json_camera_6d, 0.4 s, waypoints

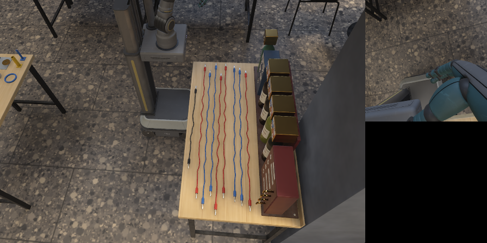R 93 -783 1835, -82 47 33, 40 6 91, 81, tips 13 -10 103, 18 89 104, 3 90 105. Base. Camera 1476, -5 -52 -85
{"arm": {"position": [0.093, -0.783, 1.835], "rotation": [-0.404, -0.883, 0.241, 0.404, 0.065, 0.913], "gripper": 0.081, "thumb": [0.013, -0.010, 0.103], "index": [0.018, 0.089, 0.104], "middle": [0.003, 0.090, 0.105]}, "base": [0.000, 0.000, 0.000]}

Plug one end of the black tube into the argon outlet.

{"arm": {"position": [0.181, -0.625, 1.820], "rotation": [-0.335, -0.936, -0.111, 0.588, -0.300, 0.752], "gripper": 0.081, "thumb": [0.013, -0.010, 0.103], "index": [0.018, 0.089, 0.104], "middle": [0.003, 0.090, 0.105]}, "base": [0.000, 0.000, 0.000]}
